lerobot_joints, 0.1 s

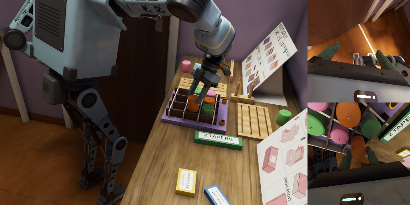R joints 53 109 -80 118 -83 70 22, 135 -532 907, -36 12 -92, -28 -96 -1, 45. L joints -36 8 -11 109 0 -25 3, 138 196 638, 52 -16 -84, -18 -98 7, 110. Torso joints 492. Base. Camera -601 -1012 1447, 60 57 -55, 70 -71 3
{"right_j1.pos": 53.3, "right_j2.pos": 109.3, "right_j3.pos": -79.5, "right_j4.pos": 118.2, "right_j5.pos": -82.6, "right_j6.pos": 69.7, "right_j7.pos": 22.3, "right_grip.pos": 41, "left_j1.pos": -36.2, "left_j2.pos": 8.0, "left_j3.pos": -10.5, "left_j4.pos": 108.6, "left_j5.pos": -0.4, "left_j6.pos": -25.4, "left_j7.pos": 3.0, "left_grip.pos": 100, "t1.pos": 491.9, "forward.pos": 0.0, "left.pos": 0.0, "turn_left.pos": 0.0}

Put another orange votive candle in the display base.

{"right_j1.pos": 52.3, "right_j2.pos": 107.4, "right_j3.pos": -80.8, "right_j4.pos": 116.9, "right_j5.pos": -83.8, "right_j6.pos": 67.7, "right_j7.pos": 22.8, "right_grip.pos": 32, "left_j1.pos": -36.2, "left_j2.pos": 8.0, "left_j3.pos": -10.5, "left_j4.pos": 108.6, "left_j5.pos": -0.4, "left_j6.pos": -25.3, "left_j7.pos": 3.0, "left_grip.pos": 100, "t1.pos": 491.9, "forward.pos": 0.0, "left.pos": 0.0, "turn_left.pos": 0.0}
